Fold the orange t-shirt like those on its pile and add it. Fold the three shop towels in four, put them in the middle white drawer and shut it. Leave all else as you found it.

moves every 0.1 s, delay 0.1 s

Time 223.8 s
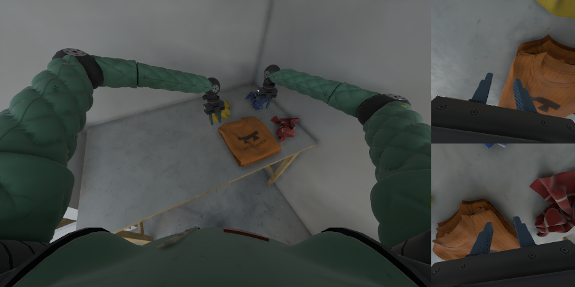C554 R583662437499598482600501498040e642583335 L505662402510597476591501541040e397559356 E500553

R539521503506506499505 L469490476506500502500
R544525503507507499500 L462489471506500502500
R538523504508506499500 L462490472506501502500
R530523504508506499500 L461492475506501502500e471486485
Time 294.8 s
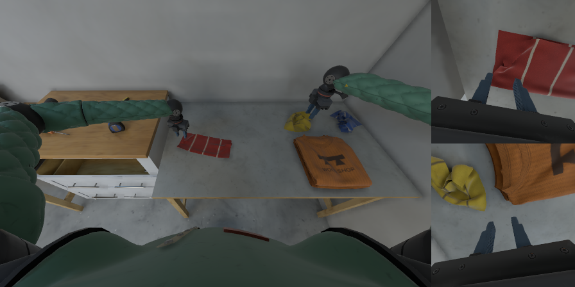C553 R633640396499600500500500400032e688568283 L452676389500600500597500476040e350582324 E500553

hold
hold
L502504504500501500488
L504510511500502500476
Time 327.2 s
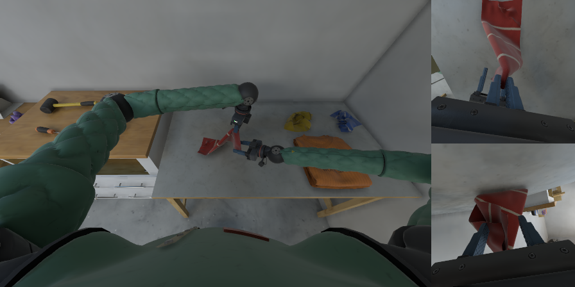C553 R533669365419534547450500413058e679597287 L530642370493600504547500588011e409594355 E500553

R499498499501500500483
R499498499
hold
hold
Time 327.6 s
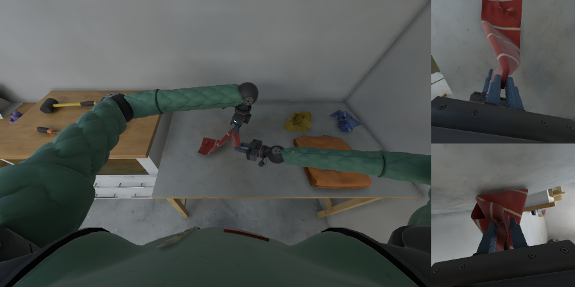C553 R533669365419534547450500413025e679597287 L530642370493600504547500588011e409594355 E500553

R498498499500500499490
R498498499500500499490
R498498499500500500494
hold
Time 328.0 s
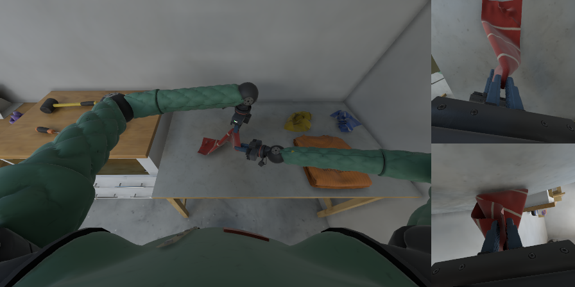C553 R533669365419535547450501413015e679596288 L530642370493600504547500588011e409594355 E500553

R499498499500500500493
hold
R499498499500500500495
hold
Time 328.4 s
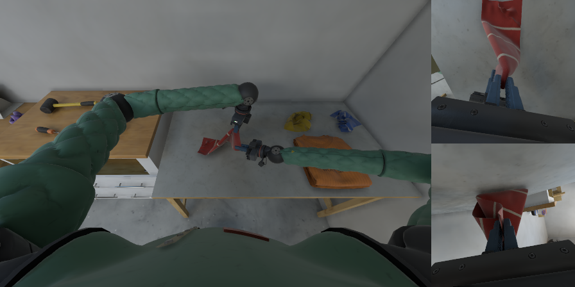C553 R533669365419534547450500413006e679597288 L530642370493600504547500588011e409594355 E500553

hold
hold
hold
hold
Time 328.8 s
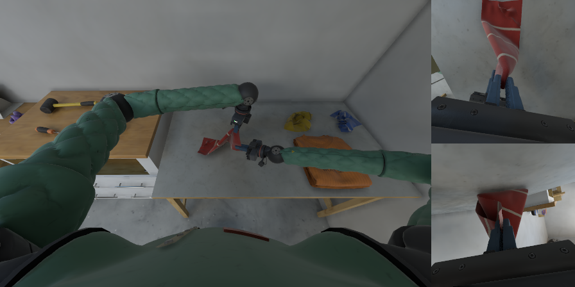C553 R533669365419534547450500413003e679597287 L530642370493600504547500588011e409594355 E500553

hold
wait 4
R499498499500499499500
R500497499499496497500 L499497499500501499500
R501495500498493495500 L498496500500502498500
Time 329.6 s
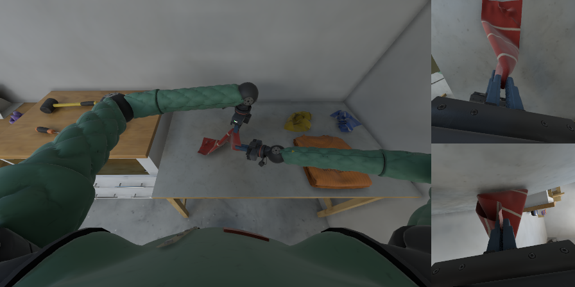C553 R533669365418535546451500413003e679596288 L530642370493600504547500588011e409594355 E500553

R502493501497492493500 L498496500500503497500
R501493501497491493500 L497495501500503497500
R501492501497491493500 L497494502500503497500
R500492501497491493500 L497493502500504497500
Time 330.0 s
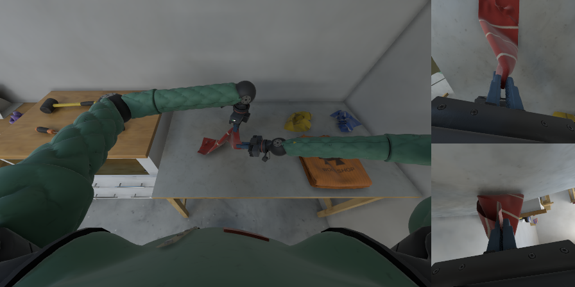C553 R534667366417544534462501407003e679583296 L530641371497600504551498586011e407594354 E500553

R499491502497491492500 L497492502500504497500
R499491503497491491500 L496492502500505496500
R497491504498493491500 L493492503500506495500
R496491505498496490500e477459533 L490492504499507495500
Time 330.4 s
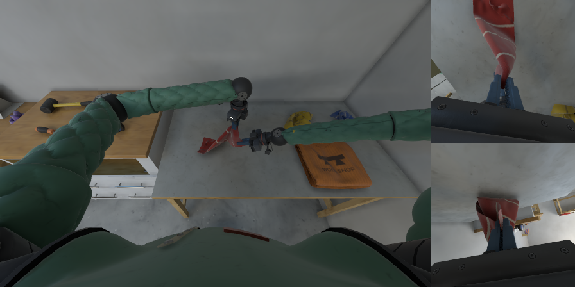C553 R534664367419554522474501403003e674566307 L529638372502600504556496582011e403594353 E500553

R496490506498497490500e473455534 L488491505499507494500e494498497
R495489508499497489500e466449536 L485490506500508493500e480500493
R493488510499496488500 L480489508500510492500e474501490
R491483513498496487500 L478486510499511491500
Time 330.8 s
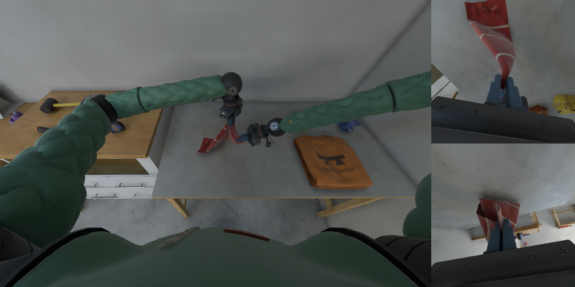C553 R533660370427566517479502402003e663544321 L523635375512599502565491575011e395593350 E500553

R491480514498497487500 L477484511499510492500
R490477515499497488500e464462519 L477483512499509492500
R489474516499497490500 L477481514499510492500
R488471517499497491500e481484508 L477480516500510493500
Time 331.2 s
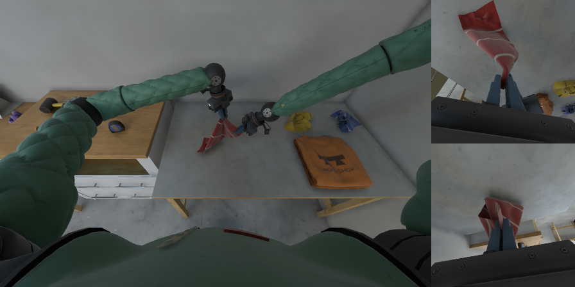C554 R531651377439578512484503401003e645518333 L514629381524597498574483565010e384592344 E500553

R487468518499497491500e487492506 L476479517500509493500
R486468518499497490500e494502505 L475479517499509493500
R485467518499498490500e497509506 L474480517499509493500
R485468518499498491500e497513507 L475480517500509493500
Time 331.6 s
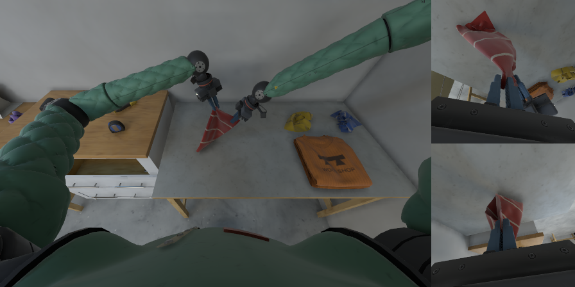C553 R525638386450586508489503401003e638509334 L504620388534594492581475553010e374590340 E500553

R486470517499497492500e496516509 L476481516500509493500
R486471517499497492500e495519511 L478482514499509493500
R485471516499498493500e487510513 L478482514499508494500
R485472516499498493500e477499514 L477483515500508495500
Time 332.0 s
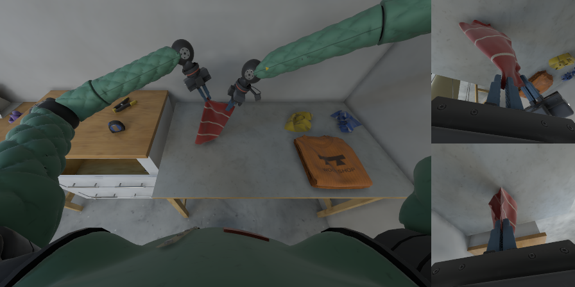C554 R519625394461592505492502400003e637511336 L494613396543589487584466542010e368589335 E500553

R484471516500498492500 L476483514500508494500
R483472515499498492500 L476483513499508494500
R482472515499498492500 L476483513499508495500
R483472515499497493500 L477483514500508495500
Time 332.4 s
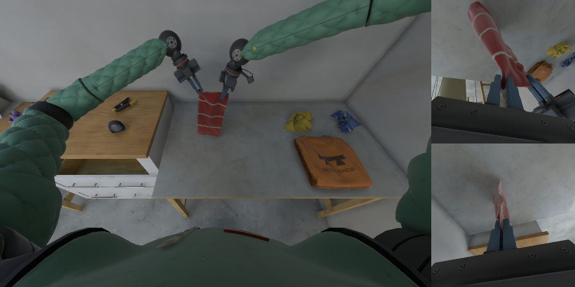C554 R511613401472596503495501400003e627506340 L485606402549585480585458532010e364588333 E500553

R484473514499497493500 L479485514500508495500
R484473515500498493500 L479485513499508495500
R483473515500498492500e461491512 L479485513499508496500
R486477512499498494500e466494510 L482488510500506497500
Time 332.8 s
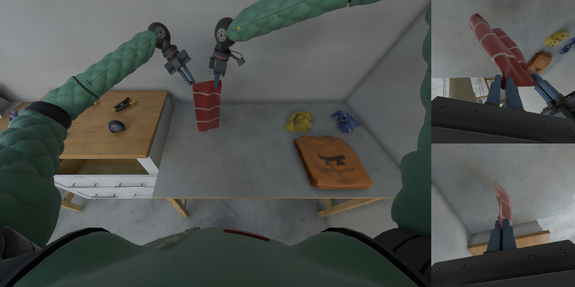C554 R503602408482598501499501400003e614500343 L476600408555579474584450523010e363588332 E500553

R494487505500499497500e480501508 L490493504500503499500
hold
R505498499
hold
